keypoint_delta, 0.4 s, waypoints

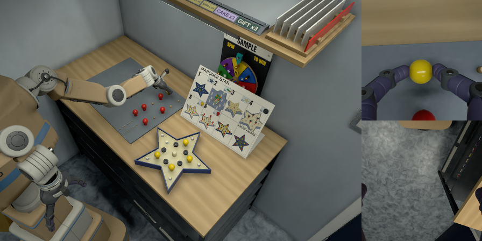R -324 794 329, 0 100 0, 41 0 91, 126, tips 0 -74 146, 0 74 147. L -60 1114 1143, 40 84 37, 68 0 -73, 24, tips 0 19 147, 0 -21 147. Base. Camera 1158, 1 77 64, 100 -1 0

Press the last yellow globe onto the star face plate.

R500500500 L498470474491501509516501486t500486495i500521492 B500500500
